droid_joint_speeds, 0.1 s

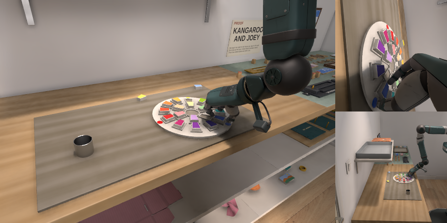R joints 4 78 120 -68 -44, 484 -45 33, 31 -44 -84, 87 49 6, 21, tips 15 22 125, 15 72 125, 6 44 73. Torso joints 859. Base. Camera 134 352 318, 74 -46 -48, -51 -86 4

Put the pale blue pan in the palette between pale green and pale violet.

[0.00, -0.09, 0.08, 0.01, 0.00, 0.78, 0.000, 0.000, 0.000, 0.000, 0.000, 0.000, 0.000, 0.000, 0.000, 0.001, 0.000, 0.000, 0.00]
